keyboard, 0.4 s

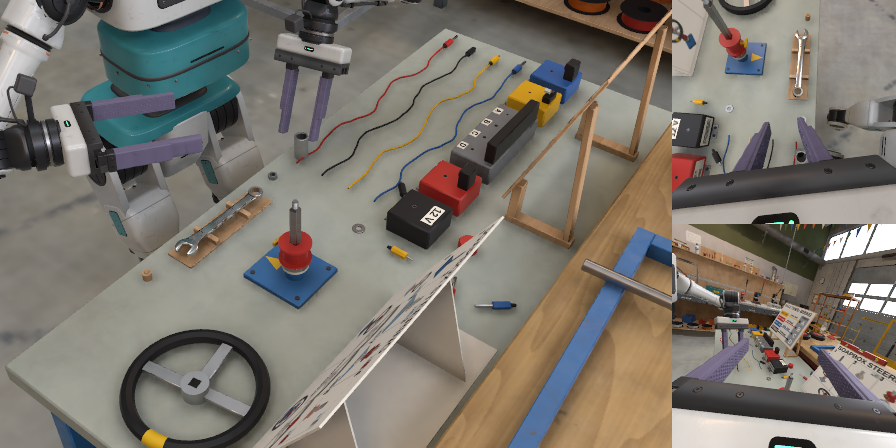R -201 678 935, 91 7 41, 42 -12 -90, 128. L -39 883 1202, -16 90 -41, -92 1 40, 50. Base. Camera 997, 2 68 73, 100 -3 0

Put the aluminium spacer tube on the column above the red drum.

L> d2 f27 w57 i1 e12
